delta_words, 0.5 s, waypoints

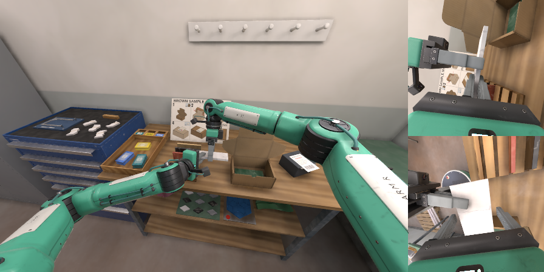R 34 419 468, -5 94 -34, 14 34 93, 96. L -6 418 451, 46 33 82, -5 94 -35, 9. Base. Camera 592, 0 56 83, 100 0 0

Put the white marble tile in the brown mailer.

R left 1 tipaway 0 close 44 L right 0 tipaway 0 close 9 B500500500
